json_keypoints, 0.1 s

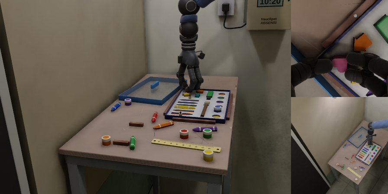R 678 -661 23, 1 3 -100, -67 74 1, 20, tips 0 -23 159, 15 20 160, -15 20 160. Base. Camera 464 622 437, 29 -90 -32, -96 -29 -5
{"arm": {"points": [677.3, -663.9, 143.0, 691.9, -675.7, 22.8, 665.0, -645.7, 23.4], "thumb": [0.0, -22.7, 158.8], "index": [15.2, 20.4, 160.1], "middle": [-15.2, 19.9, 160.4]}, "base": [0.0, 0.0, 0.000]}

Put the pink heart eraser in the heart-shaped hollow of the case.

{"arm": {"points": [677.6, -662.8, 140.2, 687.9, -669.7, 20.1, 671.1, -650.9, 20.3], "thumb": [0.0, -18.3, 156.3], "index": [15.2, 16.9, 158.7], "middle": [-15.2, 16.5, 159.0]}}
